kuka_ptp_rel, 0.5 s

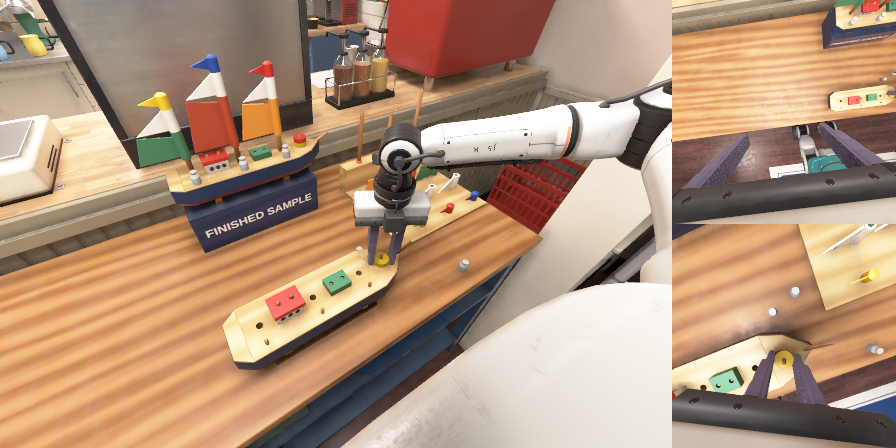R joints 98 67 -111 113 -92 76 -104, 407 -328 82, 0 0 -100, -51 -86 0, 33. L joints 151 31 -123 64 134 -115 29, 433 270 517, 0 0 -100, 0 -100 0, 128. Torso joints 365. Base. Head -32 44. Camera 140 -44 548, 61 -38 -69, -53 -85 0

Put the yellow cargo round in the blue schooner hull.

R: PTP_REL {A1 0.01, A2 -0.08, A3 0.01, A4 -0.01, A5 0.02, A6 0.12, A7 0.07}
R: GRIP(45.6)
